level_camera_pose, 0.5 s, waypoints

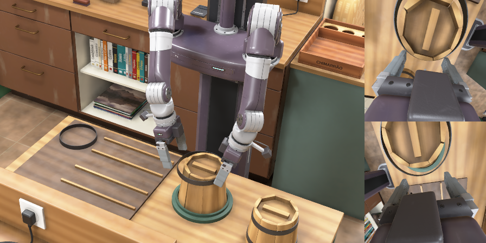R 16 1189 1459, 24 96 -12, -44 0 -90, 94. L 171 1199 1395, -25 96 10, 38 1 92, 94. Base. Camera 2149, 2 59 81, 100 -3 0
R504797615524596488456500410094 L543800599475596510538501592094 B500500500

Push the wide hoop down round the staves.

R506800614526596489462499408094 L542800599474596510538500592094
